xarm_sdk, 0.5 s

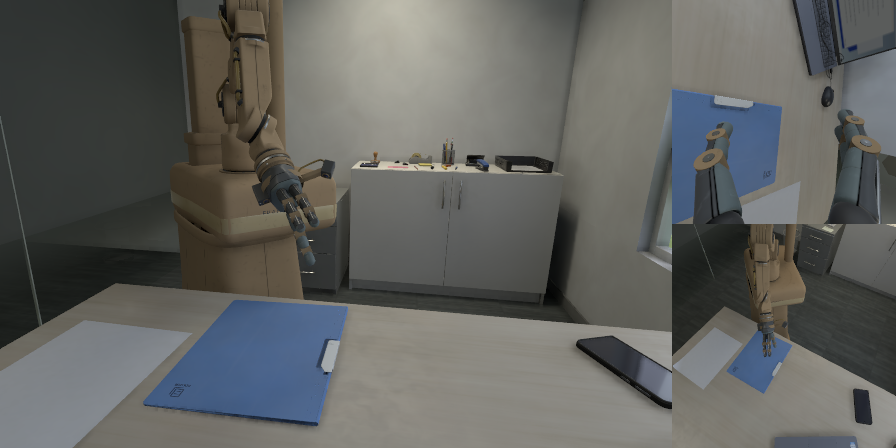R 475 -83 933, 74 -2 -67, 61 -41 68, 106, tips 0 -61 123, 10 60 124, -10 60 124. Camera 949 -366 1107, -79 56 -26, 57 82 1
arm.set_servo_cartesian([474.8, -82.6, 933.3, 134.5, -17.0, 72.8])
arm.set_gripper_position(850)
arm.move_thumb(0.0, -61.1, 122.6)
arm.move_index(9.7, 60.2, 123.6)
arm.move_middle(-9.7, 60.2, 123.6)

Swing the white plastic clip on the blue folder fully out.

arm.set_servo_cartesian([474.3, -83.3, 901.1, 139.5, -28.6, 59.3])
arm.set_gripper_position(749)
arm.move_thumb(0.0, -53.0, 122.7)
arm.move_index(9.7, 51.7, 123.4)
arm.move_middle(-9.7, 51.7, 123.4)
